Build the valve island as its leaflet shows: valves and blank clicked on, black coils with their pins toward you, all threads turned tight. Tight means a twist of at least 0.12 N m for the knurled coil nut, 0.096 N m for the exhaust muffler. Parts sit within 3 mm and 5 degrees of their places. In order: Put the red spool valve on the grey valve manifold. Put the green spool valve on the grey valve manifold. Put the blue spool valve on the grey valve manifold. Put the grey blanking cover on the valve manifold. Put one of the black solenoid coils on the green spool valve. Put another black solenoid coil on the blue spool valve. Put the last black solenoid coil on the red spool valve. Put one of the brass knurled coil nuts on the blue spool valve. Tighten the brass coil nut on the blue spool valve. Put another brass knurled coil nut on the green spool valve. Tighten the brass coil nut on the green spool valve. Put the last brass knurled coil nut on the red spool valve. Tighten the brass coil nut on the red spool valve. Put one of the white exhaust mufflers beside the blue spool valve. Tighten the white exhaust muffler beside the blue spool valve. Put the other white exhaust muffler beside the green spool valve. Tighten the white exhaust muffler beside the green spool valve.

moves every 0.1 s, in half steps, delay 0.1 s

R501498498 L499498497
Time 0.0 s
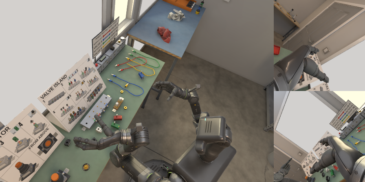C552 R570694398420486442443487581096t515488623i521606624m504606625r487607622l472604602e665768390 L478665321414493551551501586096t515512623i521394624m504394625r487393622l472396602e519746320

R502492497e508490503 L502492497
R503478495502500501500e518470505 L504478493502500501500e503480495
R503460492e524448506 L505460492e509464489
R503446495e526434507 L504446493e510452488
R502438497e521426511 L503438495e508442491
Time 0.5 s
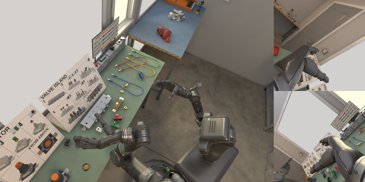C552 R571686398420486442443486581096t515488623i521606624m504606625r487607622l472604602e669759392 L479657320414492550551501586096t515512623i521394624m504394625r487393622l472396602e520739318

R499446497e517434506 L499448497e510450488
R498450499e516440501 L498454499e511456486
R498456499e516442498 L497456501e513460484
R498454499e517440499 L498454499e510456485
R498456499e517440499 L498456499e510458485
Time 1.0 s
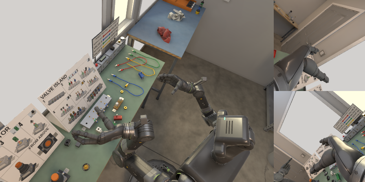C552 R571674398420486442443486581096t515488623i521606624m504606625r487607622l472604602e673743393 L479645321414492550551501586096t515512623i521394624m504394625r487393622l472396602e522727315

R498460499e520440499 L498460499e510462485
R500470500e523444494 L497472501e513472480
R497486501498500499500e521462497 L497486501498500499500e510486485
hold
R498500499
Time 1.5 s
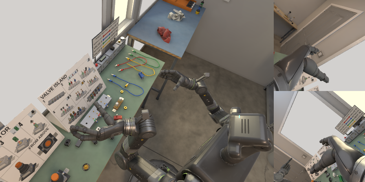C552 R570668398420486442443487581096t515488623i521606624m504606625r487607622l472604602e678732392 L478639321414493551551501586096t515512623i521394624m504394625r487393622l472396602e525722311

L498498499
hold
hold
B502499503
B510498514
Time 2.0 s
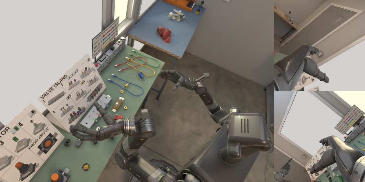C552 R570668398420486441443487581096t515488623i521606624m504606625r487607622l472604602e678733393 L478639321414493550550501586096t515512623i521394624m504394625r487393622l472396602e524722312

B522495531
B534493547
B543492558
B547491564
B548491567
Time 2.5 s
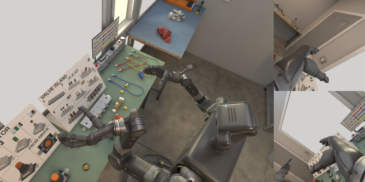C552 R537669406434486426427488568096t515488623i521606624m504606625r487607622l472604602e648733418 L463640311405493532532502595096t515512623i521394624m504394625r487393622l472396602e513722311

B546492563
B540493556
B531494543
B519496526
B508498511
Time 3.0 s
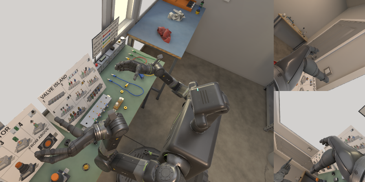C552 R511669405446486417417488555096t515488623i521606624m504606625r487607622l472604602e615733438 L453640300402493516516502599096t515512623i521394624m504394625r487393622l472396602e501722307

hold
hold
hold
hold
hold
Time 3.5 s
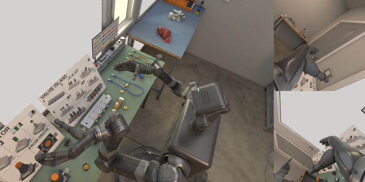C552 R512668405447486417417487555096t515488623i521606624m504606625r487607622l472604602e615733438 L455639299402493516516501599096t515512623i521394624m504394625r487393622l472396602e501722307

hold
hold
L502498497
hold
Ri501500500r500489501l500498501
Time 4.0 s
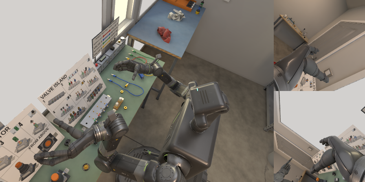C552 R512668405447486417417487555096t515488623i521606624m504606625r487607622l472604602e614733438 L454639300402493516516501599096t515512623i521394624m504394625r487393622l472396602e501722307

Ri502500500m501500500r500458494l502476507
Ri502500500m502500500r502437467l506446496
Rm502500500r503449447l507439468
Rr502476456l505461455
Rl501489465
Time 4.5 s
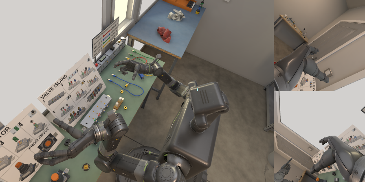C552 R512668405447486417417487555096t515488623i523606624m506606625r490539572l479538570e614733438 L454639300402493516516501599096t515512623i521394624m504394625r487393622l472396602e501722308

Rr500500496l500501484
Rr500500498l500501494
Rr500501496l501500497
R502494494496496500500
R503488485487490499500r500500498e495496504
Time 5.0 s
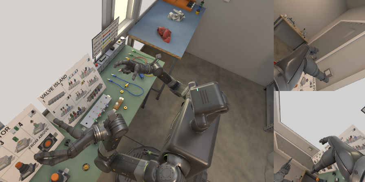C552 R512668405447485416417488554096t515488623i523606624m506606625r490540567l479539560e614733438 L454639300402493516516501599096t515512623i521394624m504394625r487393622l472396602e501722308

R505480474475484498500r500500499e494494506
R508472469466478497500e492490509
R511464464457470493500e491488511
R512460463447464490500e487486513
R513456461438458486500e486484515
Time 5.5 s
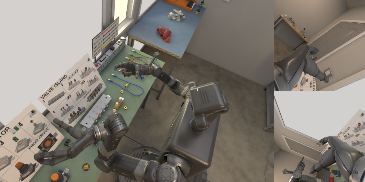C552 R515660397464460416407507536096t515488623i523606624m506606625r490540566l479539560e612730440 L454639300402493516516501599096t515512623i521394624m504394625r487393622l472396602e501722307

R514456464430452479500e485482516
R511454469422448473500e484478518
R505458474416444465500e483476520
R498464482411442457500e483474520
R488474490407440449500e483472520
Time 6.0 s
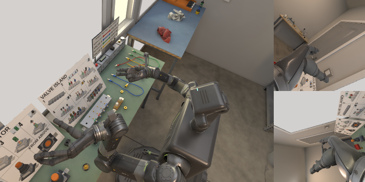C552 R517648392480417448410537476096t515488623i523606624m506606625r490540566l479539560e608724445 L454639300402493516516501599096t515512623i521394624m504394625r487393622l472396602e501722307

R477488495402438441500e483472520
R465504499400438433500
R455522499398442426500
R451542499396446421500
R448562495397450416500
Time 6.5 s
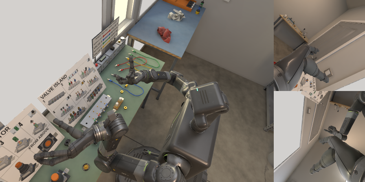C552 R506651394439421508461521410096t515488623i523606624m506606625r490540566l479539560e604717450 L454639300402493516516501599096t515512623i521394624m504394625r487393622l472396602e501722308

R451582492397456412500e491460521
R456598491398464408500
R467610488402474405500e496456521
R479620484404482405500e495460518
R494626484409492405500e496462517
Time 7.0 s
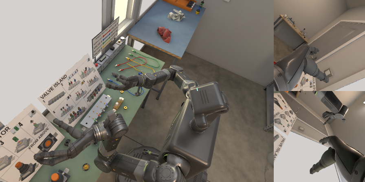C552 R494680392402505521479456413096t515488623i523606624m506606625r490540566l479539560e602708454 L454639300402493516516501599096t515512623i521394624m504394625r487393622l472396602e501722308

R510624485416502410500e500464514
R524618485423508412500e501466513
R533610486430514417500e500468512
R541604488439520422500e501470513
R546590492446522429500e502472508
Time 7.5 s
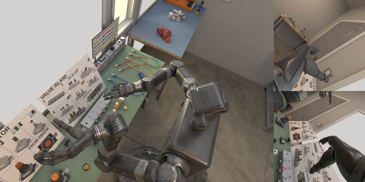C552 R501712389435576499433442454096t515488623i523606624m506606625r490540566l479539560e602700457 L454639300402493516516501599096t515512623i521394624m504394625r487393622l472396602e501722308

R548578493454524435500e502476508
R547564494463524443500e500478507
R544552495471522453500e501484506
R535540497477518461500e502488504
R528528497484514470500e501490503
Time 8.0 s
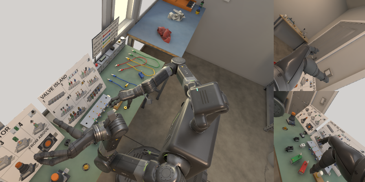C552 R514730387476595478405472486096t515488623i523606624m506606625r490540566l479539560e603696459 L454639300402493516516501599096t515512623i521394624m504394625r487393622l472396602e501722308

R520516499490510482500e502494501
R511508498495504490500e502496501
hold
hold
hold
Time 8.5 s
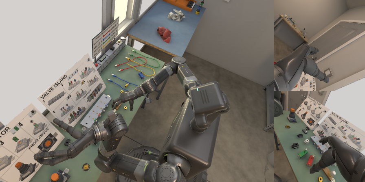C552 R516732387481595476403478490096t515488623i523606624m506606625r490540566l479539560e603695459 L454639300402493516516501599096t515512623i521394624m504394625r487393622l472396602e501722307

R501498498
hold
hold
hold
R502496497
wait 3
R493498500493500493500t500505501i500492501m500495500
R486500503484498485500t500510501i500486501m500489500
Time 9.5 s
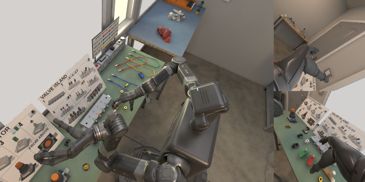C552 R516732386483595474403480490096t515489623i523603625m506605625r490540566l479539560e603695459 L454639300402493516516501599096t515512623i521394624m504394625r487393622l472396602e501722307

R475514505471494472500t500511501i501486501m500488500
R468532505462492463500t500511500i501496500m500488500
R471552505468494472500t500505500i500497500m500495500
R484564502481496485500t500501500i499500500m501500500
R498560499493498493500t500511501i499493500m500495500r500500499l500500498
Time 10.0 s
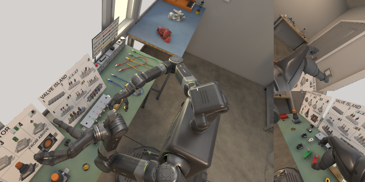C552 R511741387505587452401499488074t515502624i523591626m506592625r490540566l479539560e598696458 L454640300402493516516501599096t515512623i521394624m504394625r487393622l472396602e501722307

R501542498t500502500i500499500m500498500r500501500l500500499
R501520498t500511500i500496500m500495500r500500499
Rt500497500i501502500m500501500r500500501l500500501
Rt500497500
hold
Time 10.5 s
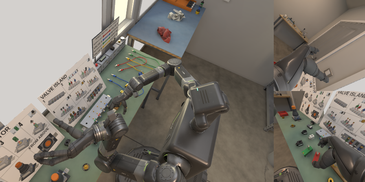C552 R511747387506587451401500487068t515506625i524589626m506589625r490540566l478539560e598699457 L454639300402493516516501599096t515512623i521394624m504394625r487393622l472396602e501722307

hold
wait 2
R502512497
R505528496497500501500
R505542496
R504544498
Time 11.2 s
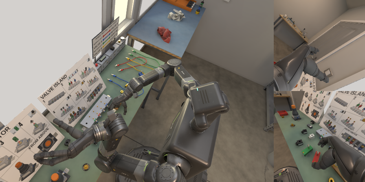C552 R511751387506586450401500488069t515505625i524589626m506589625r490540567l478539560e598701456 L454639300402493516516501599096t515512623i521394624m504394625r487393622l472396602e501722307

R502540497e496512495
R501534498t500501500i500498500m500497500
R501526498t500507500i500493500m500492500
R501518498t500511500i500489500m500488500
R501508498t500510500i500489500m500488500
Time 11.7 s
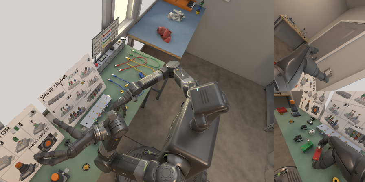C552 R511760386506586450401500487061t515508625i524585626m506584625r490540567l478539560e598704455 L454639300402493516516501599096t515512623i521394624m504394625r487393622l472396602e501722307

R501502498t500510500i500488500m500488500
Rt500507499i499497499m500496499r500500499
Rt502529494i498488498m499488496r500500497l501500498
Rt504547484i498480495m499480492
Rt505551480i498475494m499476491r500500497l501500497
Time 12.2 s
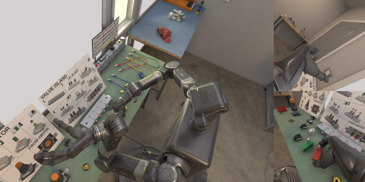C552 R512761386506586450401500487048t516515625i524578625m506577625r490540564l479539558e598704455 L454639300402493516516501599096t515512623i521394624m504394625r487393622l472396602e501722307

Rt505553478i498472492m499473490r500500497l501500497
Rt505552478i497471492m499472490r500500497
Rr500500497l501500498
Rr500500497l500500498
hold
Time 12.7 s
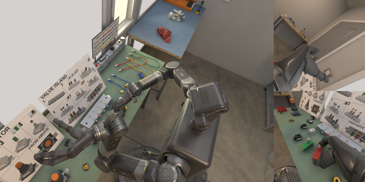C552 R512761386506586450401500487047t516515625i523578625m506577625r490540560l479539555e598704455 L454639300402493516516501599096t515512623i521394624m504394625r487393622l472396602e501722307

R501492498r500501497l500500498
R501478498
R498460499502502501500
R494446498t504552478r500501499l500501499
R483438501508508505500
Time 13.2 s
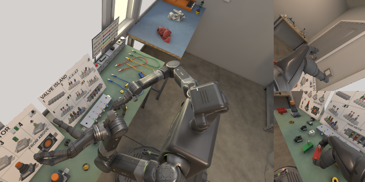C552 R511753387505587451401499489047t515515625i523578625m505577625r490541557l479540552e598702456 L454639300402493516516501599096t515512623i521394624m504394625r487393622l472396602e501722307

R468432501518518512500
R457440501530528524500r499501499l500501499
R448452500538534534500
R435470501532540535500
R409482508513548525500r500502499l500501499e436550459
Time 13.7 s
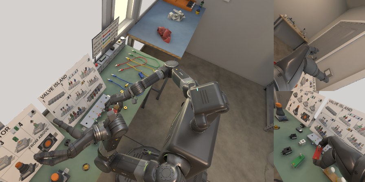C552 R499742388478594474403480510047t515515625i523578625m505577625r490542556l478541551e591705453 L454639300402493516516501599096t515512623i521394624m504394625r487393622l472396602e501722307

R394492512487548508500e427540458
R395500518462536485500
R413510517451524473500
R437522512460518477500
R462536507477514488500
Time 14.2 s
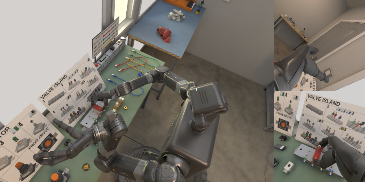C552 R476744392477588458409496541047t515515625i523578625m505577625r490543556l478542550e576710445 L454640300402493516516501599096t515512623i521394624m504394625r487393622l472396602e500722308

R483538501
R496530500498502499500
hold
hold
hold
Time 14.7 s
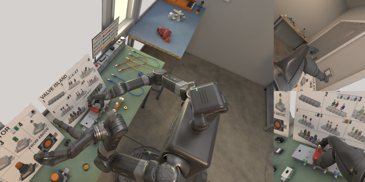C552 R473750392478587455410500544047t515515625i523578625m505577625r490543556l478542550e575713443 L454639300402493516516501599096t515512623i521394624m504394625r487393622l472396602e501722308

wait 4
R503504499
R503510499498498499500
R502514501
R502514501
R503512499
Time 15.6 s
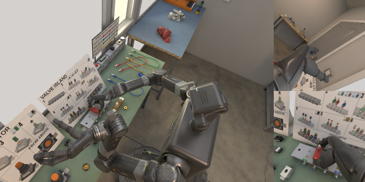C552 R473753392479586454410501543047t515515625i523577625m505577625r490543556l478542550e575714443 L454639300402493516516501599096t515512623i521394624m504394625r487393622l472396602e501722308

R501508498
R501504498
hold
hold
R499510497501500498500
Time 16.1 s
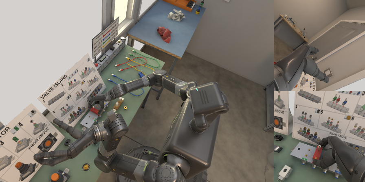C552 R473754392479586454410501543047t515515625i523577625m505577625r490543556l478542550e575714442 L454639300402493516516501599096t515512623i521394624m504394625r487393622l472396602e501722308

R500518496
R502526494
R500532493e497508493
hold
hold
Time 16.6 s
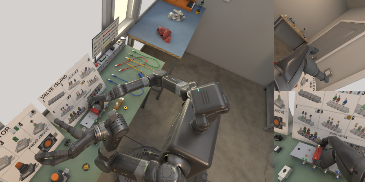C552 R473754392478586454410500543047t515514625i523576625m506576625r490543556l478542550e575714442 L455639300402493516516501599096t515512623i521394624m504394625r487393622l472396602e501722308

R500518496
R502506497
R503496499
R503490499
R503488499
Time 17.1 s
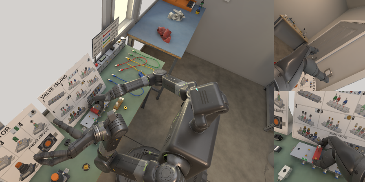C552 R473754392480587455410501543047t515514625i523576625m505576625r490543556l478542550e575714443 L454640300402493516516501599096t515512623i521394624m504394625r487393622l472396602e501722308

hold
Rt507553478
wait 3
Lr500502500
Li501500500m501500500r500520501l501508504
R503490499 Li502500500r501551487l503537506
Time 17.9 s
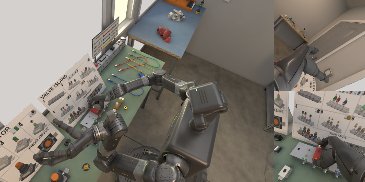C552 R473754392479587455410501543047t514514625i523577625m505577625r490543556l478542550e575714443 L454639300402493516516501599096t515512623i521394624m504394625r487395622l472396602e500722308

Li502500500m502500500r502562458l507561486
Lr502542447l506554460
Lr502516462l505527456
Lr501502486l501504474
Lr500500498l500500491
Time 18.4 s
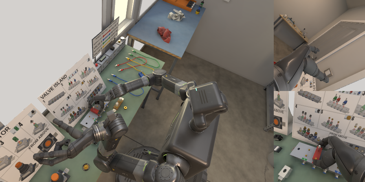C552 R473754392479587455410501543047t514514625i523577625m505577625r490543556l478542550e575714443 L454639300402493516516501599096t515512623i523394624m506394625r490460570l479462567e500722308

Rt505542487i499479495m500479493 Lr500500498
Rt501515498i500493499m500492498 Ll500500498
Rt500499500i500501500m500501500 Lr500500498l500500498
Rt500499500i500501500m500501500 Lr500500498
Rt501499500i500502500m500502500 Ll500500498
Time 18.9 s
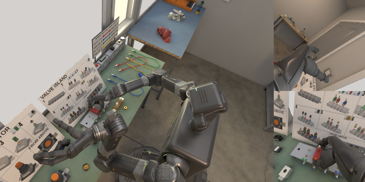C552 R473752392479586454410500543052t514512625i523578625m505578626r490543556l478542550e575713443 L454639300402493516516501599096t515512623i523394624m506394625r490460567l479462561e501722308

Rt501499500i500502500m500502500 Lr500499499
Rt501495499i500505500m500505500r500499501l500499501
Rt500492499i500511500m501510500r500499502l501497503 Ll500499499
Rt500495500i500509500m501508500r500498506l500499504
Rt500499501i500503500m501503500r500499504l501498504
